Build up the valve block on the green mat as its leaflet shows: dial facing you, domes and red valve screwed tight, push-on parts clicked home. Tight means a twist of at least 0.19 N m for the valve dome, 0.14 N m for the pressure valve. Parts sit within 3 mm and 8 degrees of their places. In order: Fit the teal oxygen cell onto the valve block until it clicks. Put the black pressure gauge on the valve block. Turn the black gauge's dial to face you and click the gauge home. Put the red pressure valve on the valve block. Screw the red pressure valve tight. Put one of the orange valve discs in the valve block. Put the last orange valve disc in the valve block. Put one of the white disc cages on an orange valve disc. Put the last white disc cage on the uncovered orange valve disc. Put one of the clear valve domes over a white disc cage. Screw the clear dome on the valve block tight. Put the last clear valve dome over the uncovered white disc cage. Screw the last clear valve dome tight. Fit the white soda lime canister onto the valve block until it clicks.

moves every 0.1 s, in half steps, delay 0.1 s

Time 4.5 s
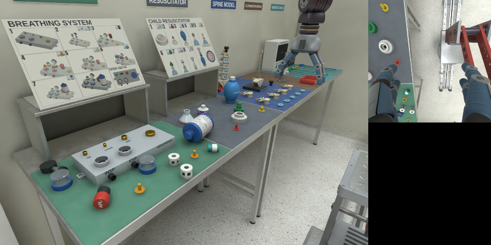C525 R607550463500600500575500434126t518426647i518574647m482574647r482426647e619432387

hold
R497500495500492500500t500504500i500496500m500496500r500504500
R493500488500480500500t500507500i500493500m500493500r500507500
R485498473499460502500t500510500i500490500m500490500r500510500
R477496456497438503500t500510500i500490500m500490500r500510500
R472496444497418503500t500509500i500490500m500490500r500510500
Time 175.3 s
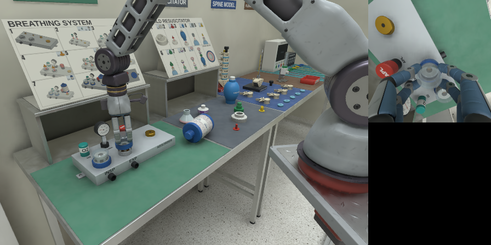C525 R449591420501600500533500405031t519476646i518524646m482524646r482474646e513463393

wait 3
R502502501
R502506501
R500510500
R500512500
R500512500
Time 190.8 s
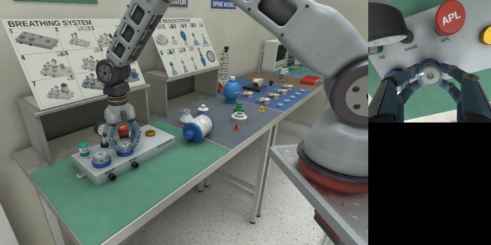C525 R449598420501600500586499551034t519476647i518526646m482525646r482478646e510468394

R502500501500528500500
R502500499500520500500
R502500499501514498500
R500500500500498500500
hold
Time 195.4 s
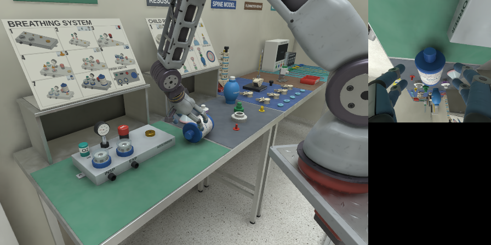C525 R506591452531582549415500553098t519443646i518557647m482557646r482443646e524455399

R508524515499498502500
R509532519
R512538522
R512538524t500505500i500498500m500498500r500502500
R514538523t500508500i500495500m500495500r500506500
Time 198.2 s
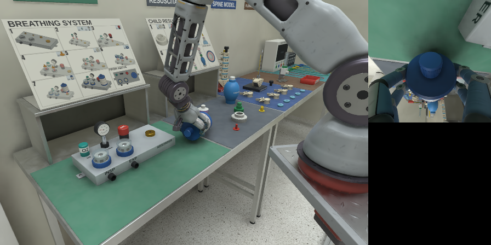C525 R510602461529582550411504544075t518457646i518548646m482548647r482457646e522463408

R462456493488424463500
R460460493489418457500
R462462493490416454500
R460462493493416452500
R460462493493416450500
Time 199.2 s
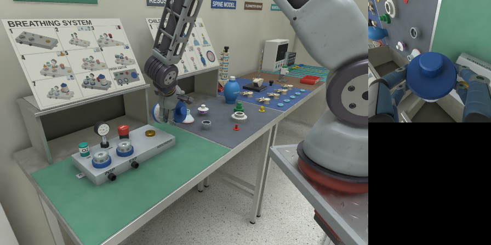C525 R490582459510575565473565429075t518457646i518548646m482548646r482457646e525452395

R459474492508422444500
R460476495509424440500
R460476493511426439500
R460478493514426437500
R460478493514428437500
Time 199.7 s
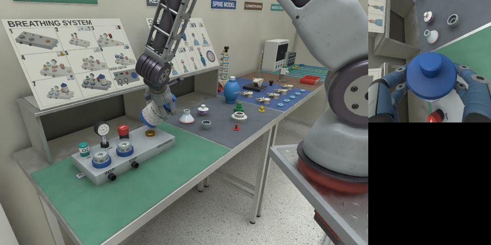C525 R479576457500569573557560443075t518457646i518548646m482548646r482457646e524452391

R460478495516430436500
R462478495518434437500
R464484494516442442500
R471490494514454452500
R482498497511468468500
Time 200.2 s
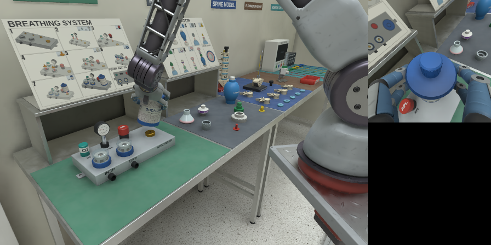C525 R468571456490561579599517499075t518457646i518548646m482548646r482457646e522452388

R490502497507482481500
hold
hold
hold
R500498500
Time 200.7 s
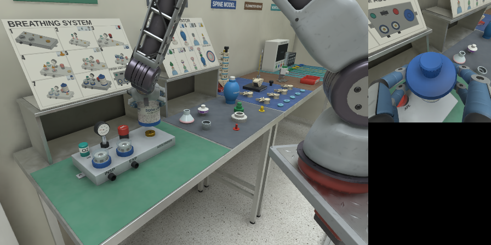C525 R466571456488559580599500515075t518457646i518548646m482548646r482457646e520454387

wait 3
R501502498
R501508496
R502518494
R500524492499500498500
R500528492
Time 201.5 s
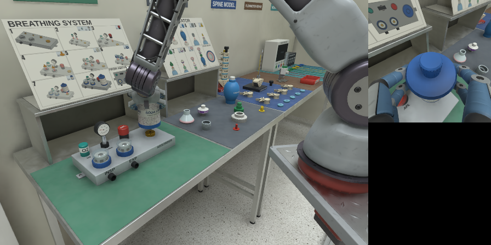C525 R466575455488559580599499515075t518457646i518548646m482548646r482457646e518456388

R500528492
R502522494
R501512496
R501504498
hold
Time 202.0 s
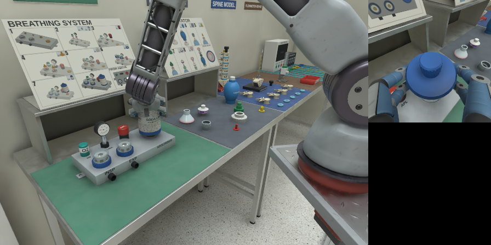C525 R466580453489559580599499515075t518457646i518548646m482548646r482457646e515459388

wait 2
R500500500
R500504500
R502508501499500498500
R502510501
R500510500
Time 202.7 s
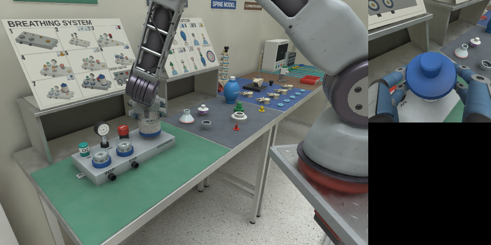C525 R466581454489560580599498515075t518457646i518548646m482548646r482457646e514460388

R501510498
R500510500
hold
hold
R500498500
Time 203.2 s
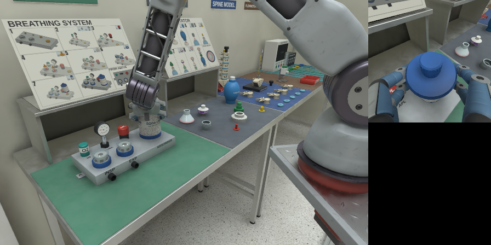C525 R466584454489560579599498515075t518457646i518548646m482548646r482457646e513461389

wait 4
R501498498
R501500498
R500506500
R500510500
R500514500
R500518500
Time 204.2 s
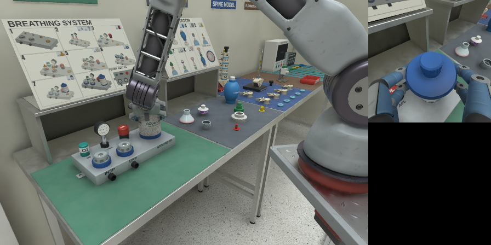C525 R466584454489559580599499515074t518457646i518548646m482548646r482457646e513462389

R500524500
R502526501
hold
hold
R502514501
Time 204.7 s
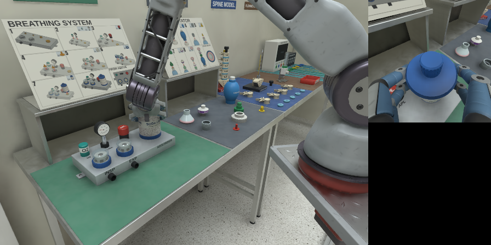C525 R466584454489559580599498515074t519458646i518548646m482548646r482457646e512462389

R502506501
R502498501
R500492500
R500492500
hold
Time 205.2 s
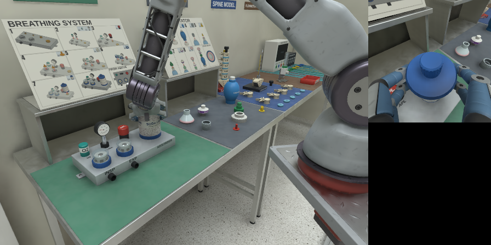C525 R466584454489560579599499515075t518457646i518548646m482548646r482457646e513462389

hold
R500496500t500520497i500467496m500468496r500531494
R500498500t501500500i500500501m500500501r500500501
R500500500t500499500m500501500
Ri500500499r500499500
Rt499500500i500499500
Ri500499500m500499500
Rt500496500i500503500m500504500r500496500
Rt501490500i500507500m500508500r500490500
Rt501488500i500510500m500510500r500487500
Rt500493500i500506500m500505500r500492500
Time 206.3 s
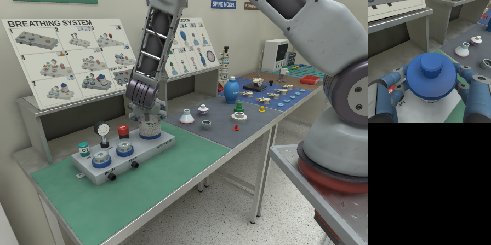C525 R466584454489560579599498515087t518450646i518554647m482554647r482451647e513462389

Ri500501500m500501500r500498500
Ri500498500m500498500
R501498498i500497500m500497500
R501492490i500497500m500497500
R504484478499500502500
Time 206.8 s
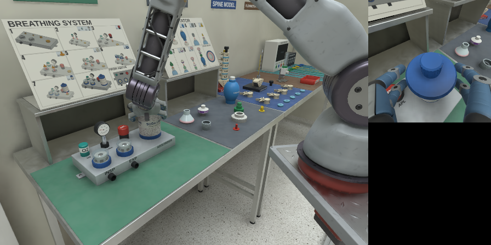C525 R466583453489560579599498515097t518444646i518557647m482557647r482444647e513461388

R508472459
R512458443t500498501i500502500m500502500r500497500
R515444432t500496501i500504500m500503500r500496500
R521440427m500503500
R522444429
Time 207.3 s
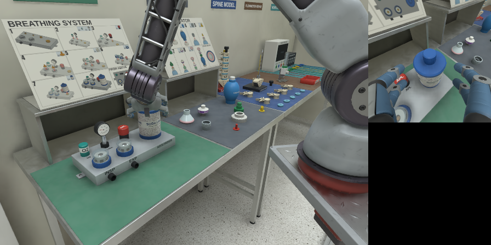C525 R469573440488560579599499515102t518441647i518559647m482559647r482441647e518453380

R521450440
R516462457
R510476472
R504490487
hold
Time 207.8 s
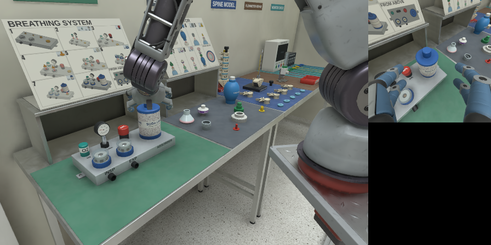C525 R473563427489560579599499515104t518440647i518560647m482559647r482440647e528444370

R500500500
hold
hold
hold
hold
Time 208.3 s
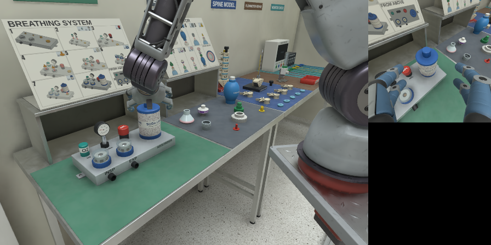C525 R473563427489560579599499515104t518440647i518560647m482559647r482440647e528444370

hold
hold
hold
hold
hold
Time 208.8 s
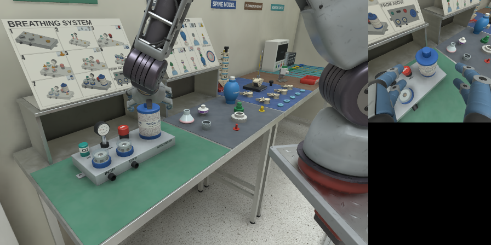C525 R473563427489560579599499515104t518440647i518560647m482559647r482440647e528444370

done
